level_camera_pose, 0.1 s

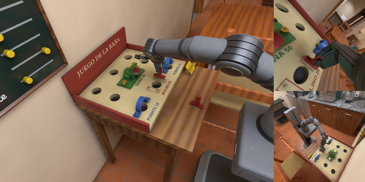R 72 537 679, 0 100 0, 47 0 88, 7, tips 13 28 104, 18 47 105, 4 48 105. Base. Camera 623, -5 70 71, 100 8 0
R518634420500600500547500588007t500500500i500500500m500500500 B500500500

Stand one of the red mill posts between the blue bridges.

R518635420501600501549499587000t502516494i499489495m499496498
